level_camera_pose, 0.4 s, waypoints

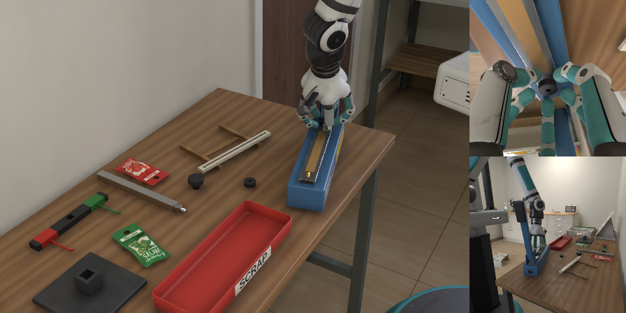R 187 635 1127, 9 95 30, -5 -30 95, 36, tips 0 -26 146, 24 -8 147, 15 21 147, -15 21 147, -24 -8 147. Base. Camera 731, -1 54 84, 100 3 0
R547659532509595530495470595036t500500500i500500500m500500500r500500500l500500500 B500500500

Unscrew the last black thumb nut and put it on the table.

R547660532509595530548469582024t500505500i494502499m497496499r503495499l505502500
